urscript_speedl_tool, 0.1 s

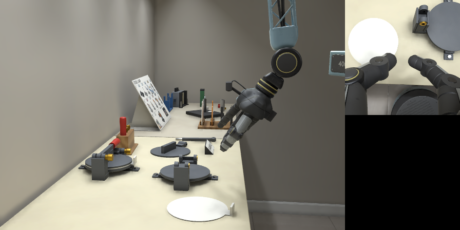R 157 276 1125, -56 83 8, 14 0 99, 18, tips 0 -22 176, 30 124 158, 0 20 178, -30 123 158. Camera 1345, 0 17 99, 100 0 0

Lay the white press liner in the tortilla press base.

speedl(in_tool([-0.056, -0.099, 0.042, -0.09, -0.05, 0.15]), a=5)
rq_move(208)
set_thumb([0.000, -0.038, -0.001])
set_index([0.000, 0.000, 0.000])
set_middle([0.000, 0.038, -0.001])
set_ring([0.000, 0.000, 0.000])
